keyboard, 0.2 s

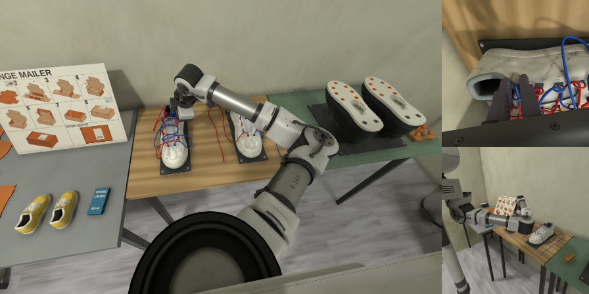R -152 500 513, -30 90 30, 21 37 -90, 13. Base. Head -9 54. Camera 618, 0 80 59, 100 0 0

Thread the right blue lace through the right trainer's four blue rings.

> a1 x13
